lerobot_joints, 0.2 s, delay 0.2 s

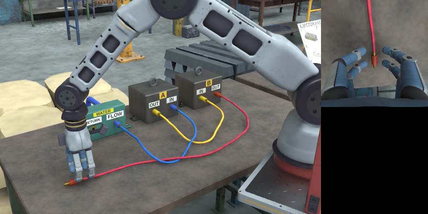R joints -28 51 89 0 40 -125, 806 295 878, 0 0 -100, -89 46 0, 37, tips 18 -26 146, 18 26 146, -18 27 146, -18 -26 146. Torso joints 472. Camera 86 911 1490, 52 -75 -40, -82 -57 -1
{"j1.pos": -28.0, "j2.pos": 50.8, "j3.pos": 88.6, "j4.pos": -0.1, "j5.pos": 40.4, "j6.pos": -124.6, "grip.pos": 29, "thumb_x.pos": 18.4, "thumb_y.pos": -26.3, "thumb_z.pos": 146.4, "index_x.pos": 18.4, "index_y.pos": 26.3, "index_z.pos": 146.4, "middle_x.pos": -18.4, "middle_y.pos": 26.6, "middle_z.pos": 146.2, "ring_x.pos": -18.4, "ring_y.pos": -26.4, "ring_z.pos": 146.2, "t1.pos": 471.9}

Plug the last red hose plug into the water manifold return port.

{"j1.pos": -27.8, "j2.pos": 52.8, "j3.pos": 88.7, "j4.pos": -0.1, "j5.pos": 38.4, "j6.pos": -125.4, "grip.pos": 19, "thumb_x.pos": 18.4, "thumb_y.pos": -19.3, "thumb_z.pos": 146.3, "index_x.pos": 18.4, "index_y.pos": 19.0, "index_z.pos": 146.4, "middle_x.pos": -18.4, "middle_y.pos": 20.0, "middle_z.pos": 146.2, "ring_x.pos": -18.4, "ring_y.pos": -19.8, "ring_z.pos": 146.2, "t1.pos": 471.9}
